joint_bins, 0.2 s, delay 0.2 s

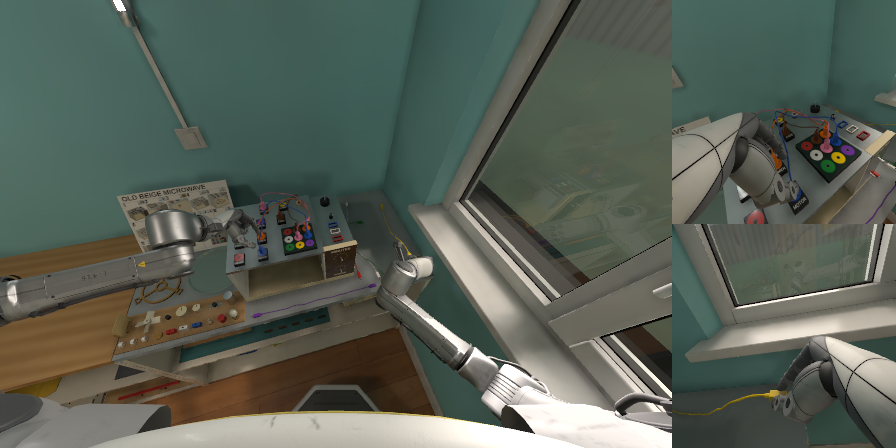R joints 9 22 -42 93 -32 -86 153, 588 -282 926, 69 1 -72, -1 -100 -2, 1, tips 16 37 134, 18 60 136, 7 49 68, -11 47 60. L joints 26 74 -56 127 28 -38 87, 553 250 1094, 2 -45 -89, -100 0 -2, 22, tips 14 -24 134, 16 -77 135, 7 -47 80, -11 -44 71. Torso joints 940. Base. Head 0 49. Camera 133 1 1636, 66 0 -75, 0 -100 0

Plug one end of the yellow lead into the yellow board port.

131 134 130 150 129 125 118 0 128 128 128 128 128 128 128 128 128 128 128 128 141 138 129 132 148 127 124 54 128 128 128 128 128 128 128 128 128 128 128 128 129 128 128 128 128 128
